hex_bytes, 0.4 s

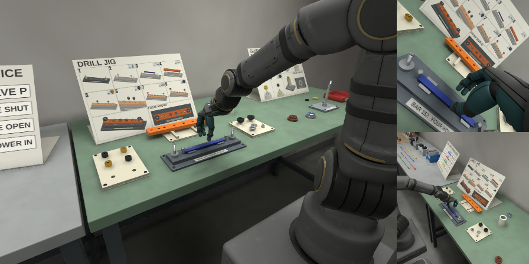R 25 307 604, -3 100 0, -50 -2 87, 24, tips 12 21 105, 20 58 106, 6 58 105. Base. Camera 369, 0 44 90, 100 0 0

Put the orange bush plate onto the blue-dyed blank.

823A7272A8157F081735B7FF7558048008B18088018A7803800800800
